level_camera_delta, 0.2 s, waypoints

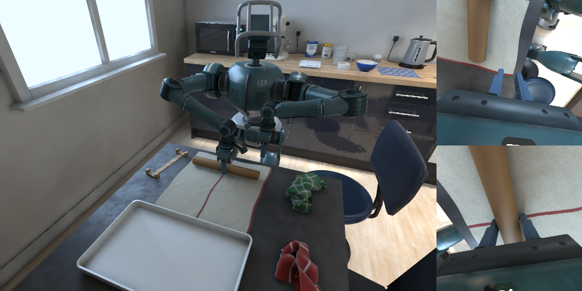R 37 686 881, -1 100 0, -38 0 -93, 45. L 206 617 907, -1 100 -1, 38 1 93, 25. Base. Camera 705, 0 54 84, 100 0 0

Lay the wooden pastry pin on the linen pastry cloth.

R499505499500501500517 L500500499502500500500 B500500500
